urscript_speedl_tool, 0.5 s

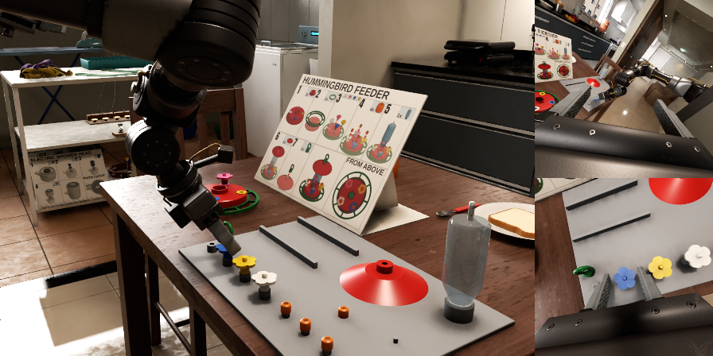R -70 368 795, 49 84 23, 43 -1 -90, 46. L -445 11 1031, 81 7 -58, -52 -36 -78, 110. Base. Camera 422, 0 31 95, 100 0 0

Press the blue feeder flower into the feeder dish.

speedl(in_tool([-0.003, 0.001, 0.007, 0.01, 0.01, 0.01]), a=5) # right
rq_move(240) # right
speedl(in_tool([0.000, 0.000, 0.000, 0.00, 0.00, 0.00]), a=5) # left
rq_move(0) # left
set_base([0.000, 0.000, 0.000])
